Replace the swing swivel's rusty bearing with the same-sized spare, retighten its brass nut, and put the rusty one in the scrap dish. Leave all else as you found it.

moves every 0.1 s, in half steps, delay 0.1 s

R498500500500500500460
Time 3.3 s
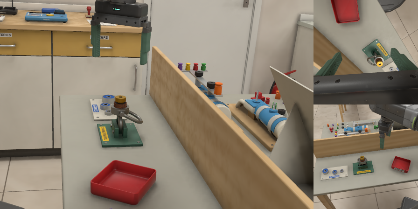C519 R483560494500600500407500536110e405484447

R498502504500514500460
R499506508500536500460
R499512516500560500500
R498516522500578500460
R497522530500588500461
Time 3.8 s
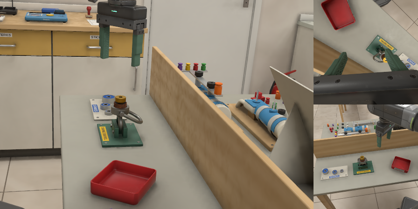C519 R483562497500600500424500565074e406484448

R497526536500590500500
R498528540500590500500
R496530543500592500500
R496532543502592500500
R498530542502590500500
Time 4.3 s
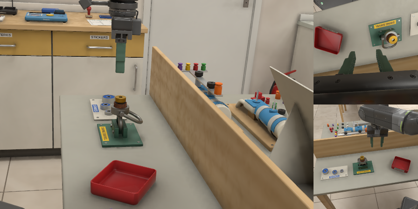C519 R483570507500600500500500600046e411485454

R498530542500590500500
R496530543500590500500
R496530541500590498500
R498530540500592498500
R498528540502592500500
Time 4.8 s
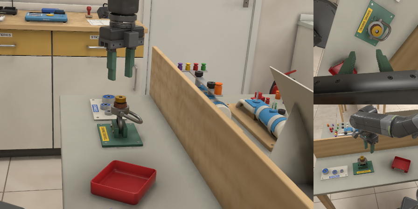C519 R483578519500600499576500566046e416487462

R497526536502590500500
R497520530500590500500
R496518524500590500500
R498514518502582500500
R499510512502566500500
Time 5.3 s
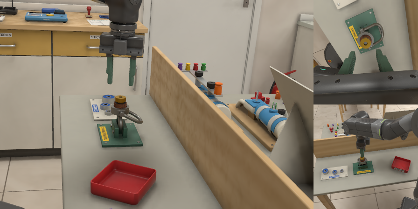C519 R482585528500600500599500486046e420489470

R499504506500542500500
R498500502500518500500
hold
hold
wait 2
R498498498
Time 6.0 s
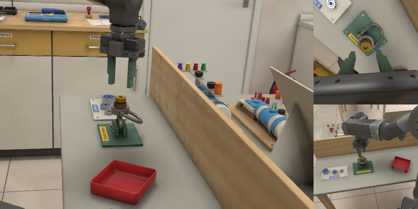C519 R482586529500600500592501461046e421490471

hold
R498498498
R498498498
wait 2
R500512500
R500532502
R500544502
R500542502
R500532500
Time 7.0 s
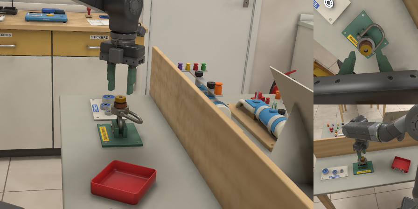C519 R482592530499600500592501461046e422491474

R498522498
R498510498
hold
R500498498500500498460
R500498498500500498460
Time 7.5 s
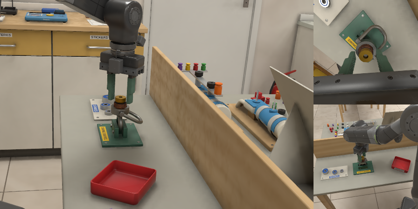C519 R482597530499600500592501461046e424492476

R498498498500500500460
R498500498500500500460
R498500498500500500490
R498500498500500500490
R498500498500500500490
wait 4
R500500498500454500500
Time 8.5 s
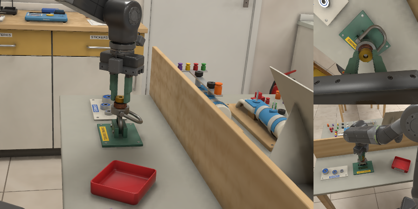C519 R482597530500600500592500461029e424491476

R500498498500408500500
R500498500500392500500
R498498500500390500500
R498498500500388500500
R498498500500388500500
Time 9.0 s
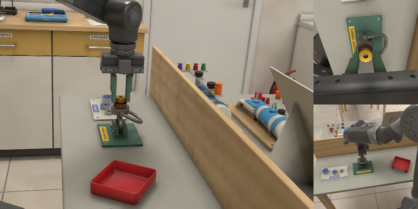C519 R483597530500600500594500534027e424491476

R498498500500390500500
R496498498500390500500
R496498498500390500500
R496498498500390500500
R496498498500390500500
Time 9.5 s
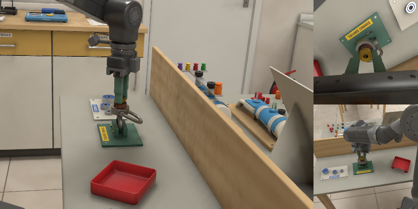C519 R483597530500600500517500599027e424491476

R496498498500390500500
R496498496500390500500
R496498496500390500500
R496498496500390500500
R498498496500390500500
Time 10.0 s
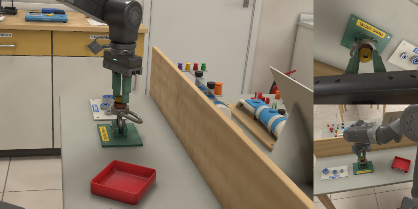C519 R483597530500600500423500564027e424491476

R498498496500390500500
R498498496500390500500
R498498496500390500500
R498498496500392500500
R500498496500392500500
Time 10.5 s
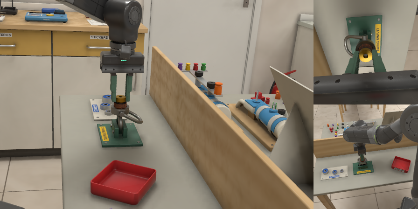C519 R482597530500600500406500465027e424491476

R500498496500390500500
R500498496500390500500
R500498496500390500500
R500498496500390500500
R500498498500390500500
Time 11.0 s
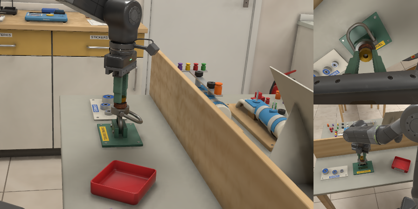C519 R482597530500600500482500402027e424491476

R500498498500390500500
R500498498500398500513
R500498498500436500500
hold
hold
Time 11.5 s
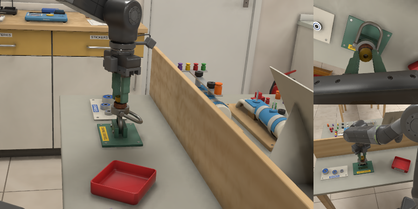C519 R482597530500600500566500425027e424491476

R500498498500500500500
hold
hold
R498500500
hold
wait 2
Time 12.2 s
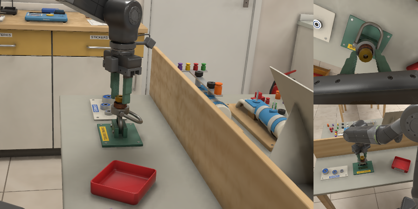C519 R482597530500600500567500426040e424491476

R500498498500546500500
R500498498500592500500
R498498498500608500500
R498498498500610500500
R498498500500610500500
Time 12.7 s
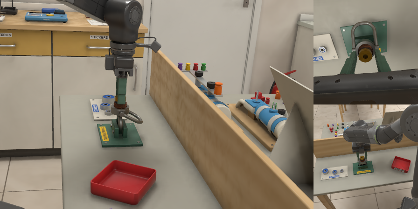C519 R482597530500600500508500400040e424491476

R500500500500610500500
R498500498500610498500
R498498498500610498500
R498498498500610500500
R500500498500610502500
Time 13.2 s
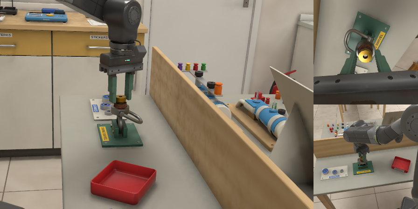C519 R482597530500600500418500443040e423491475

R500500498500610500500
R498498500500610500500
R498498500500610500500
R498498498500610500500
R498498498500610500500
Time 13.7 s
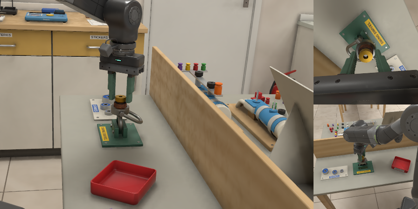C519 R482597530500600500410500543040e424491476

R500498498500610500500
R500500500500610500500
R498500500500610500500
R498498498500610500500
R498498498500610500500
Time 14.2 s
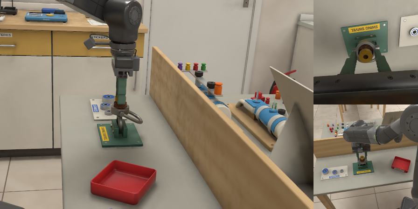C519 R482597530500600500492500600040e424492476

R500498498500610500500
R500498498500610500500
R498498498500610498500
R498498500500602498500
R498500500500562500500
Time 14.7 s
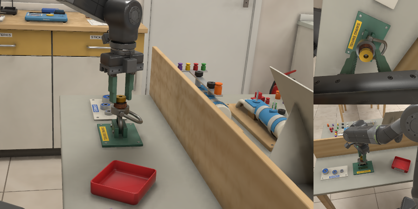C519 R482597530500600500582500557040e424491476

R500500498500522500500
hold
R498498498502500500460
hold
R498498498500498500500
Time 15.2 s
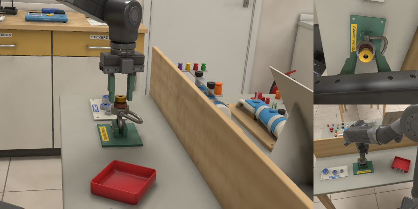C519 R482597530500600500591500540040e424491476

hold
hold
hold
R498498498500492500500
R498498498500454500500
R498498498500412500500
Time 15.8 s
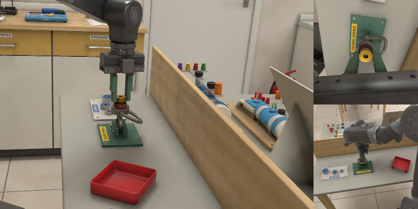C519 R483597530500600500588500548029e424491475

R498498498500394500500
R498498498500392500500
R498498498500390500500
R498498498500390500500
R498498498500390500500
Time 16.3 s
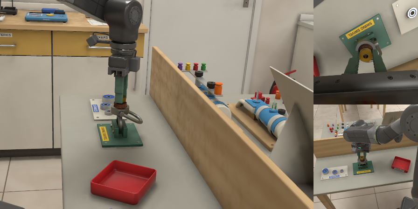C519 R483597530500600500507500600029e424491476

R498498498500390500500
R498498498500390500500
R498498496500390500500
R498498496500390500500
R498498496500390500500
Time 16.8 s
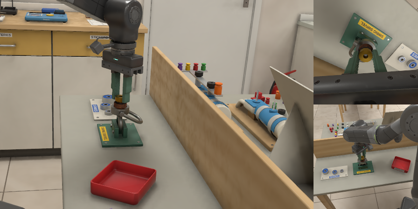C519 R483597530500600500417500556029e424491476

R498498496500390500500
R498498496500390500500
R498498496500390500500
R498498496500390500500
R498498496500390500500
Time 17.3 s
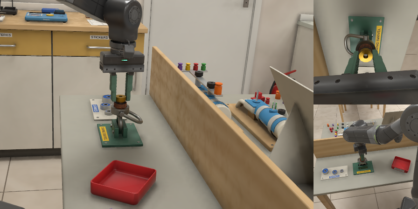C519 R482597530500600500410500457029e424491476

R500498496500390500500
R500498496500390500500
R500498496500390500500
R500498498500390500500
R500498498500390500500
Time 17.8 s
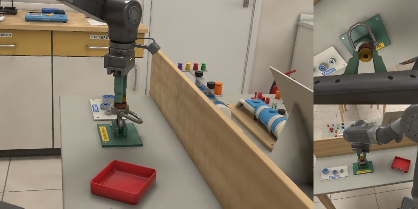C519 R482597530500600500492500400029e423491475

R500498498500390500500
R500498498500398500511
R500498498500436500500
hold
hold
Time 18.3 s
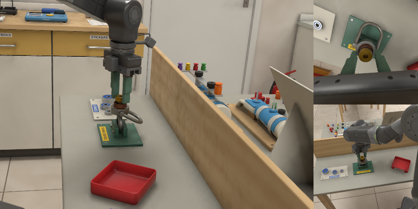C519 R482596530500600500567500425040e424491475

R498500498500500500500
hold
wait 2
R500498500500546500500
R500498500500592500500
R498498498500608500500
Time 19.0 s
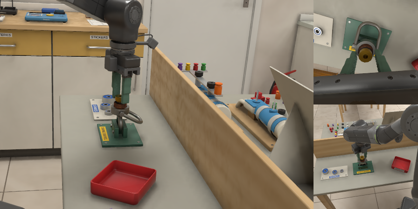C519 R483597530500600500547500412040e424491475

R498498498500610500500
R498498500498610500500
R500500500498610500500
R500500498500610500500
R498498498500610498500
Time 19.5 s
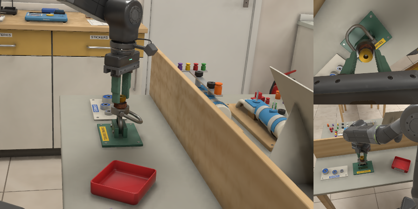C519 R483597530500600500448500415040e424492476

R498498498500610498500
R498498500500610500500
R500498500500610500500
R500500498500610500500
R498500498500610500500
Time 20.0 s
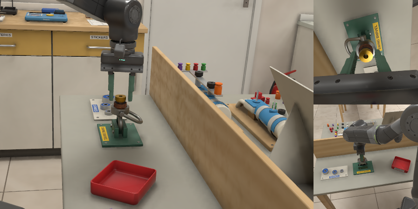C519 R483596530500600500400500503040e424491476

R498498498500610500500
R498498500500610500500
R498498500500610500500
R500498500500610500500
R500498498500610500500
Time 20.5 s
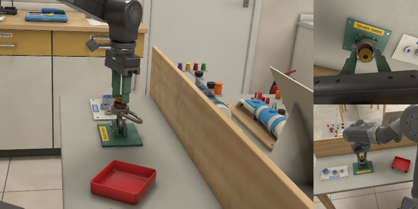C519 R482596530500600500453500588040e424492476

R498500498500610498500
R498500498500610498500
R498498500502610500500
R500498500502610500500
R500498498500610500500
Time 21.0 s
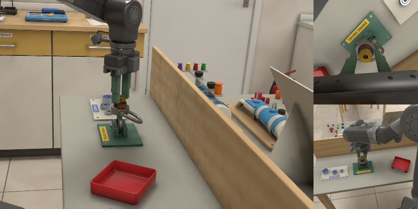C519 R482597530500600500553500585040e424491476

R498498498500602500500
R498498498500562500500
R498500500500522500500
hold
R498498498500500500460
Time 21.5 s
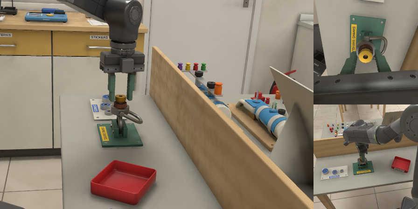C519 R482597530500600500591500540040e424492476

hold
R500498498
hold
hold
hold
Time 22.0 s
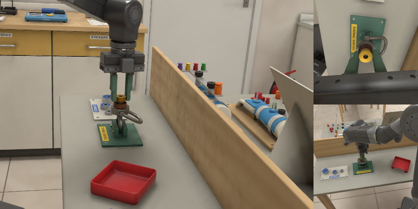C519 R482596530500600500591501541028e424492476

R500498500500492500500
R500498500500452500500
R500498500502412500500
R500498500502394500500
R500498500500390500500
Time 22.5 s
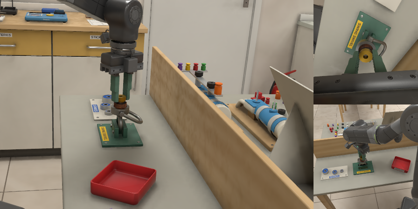C519 R482596530499600500565500576028e424492476

R500498500500390498500
R500498500502390500500
R500498500502390500500
R500498500500390500500
R500498500500390500500
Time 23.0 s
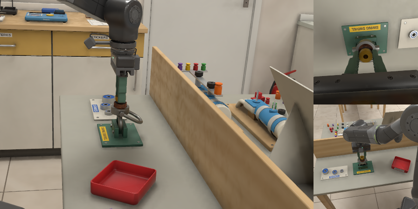C519 R482596530500600500466500594028e424491476

R500498500502390500500
R500498500502388500500
R500498500502390500500
R500498500500390500500
R500498500500390500500
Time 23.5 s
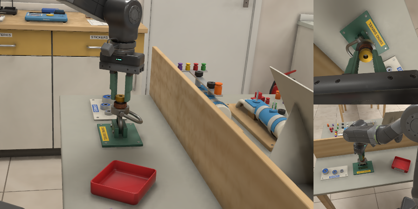C519 R482596530500600500402500518028e424491476

R500498500500390500500
R500498500500390500500
R500498500500390500500
R500498500500390500500
R500498500500390500500
